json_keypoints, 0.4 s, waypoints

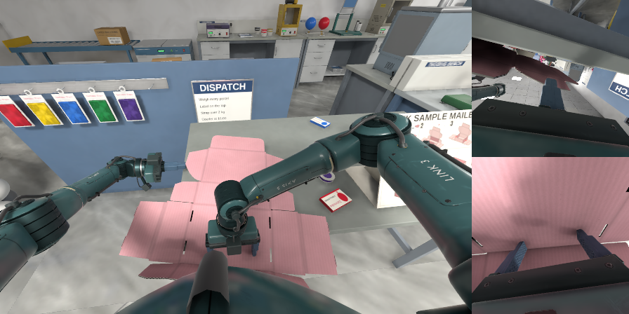R 289 -21 811, -13 0 -99, 0 -100 0, 100. L 599 141 851, 13 -98 -15, 99 14 -1, 0. Base. Head -6 42. Camera 112 -9 1316, 74 -8 -67, -11 -99 0
{"right": {"points": [304.9, -21.1, 929.5, 289.3, 39.2, 810.5, 289.2, -81.1, 810.5]}, "left": {"points": [583.3, 258.7, 869.3, 609.2, 142.6, 850.7, 589.4, 139.9, 850.8]}, "base": [0.0, 0.0, 0.000], "head": [-0.106, 0.734]}

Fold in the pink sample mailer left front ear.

{"right": {"points": [319.2, -17.0, 957.1, 315.8, 42.3, 836.8, 315.5, -78.0, 837.6]}, "left": {"points": [584.5, 250.1, 868.4, 610.1, 133.9, 850.2, 590.2, 131.2, 850.3]}, "base": [0.1, -0.3, 0.000]}
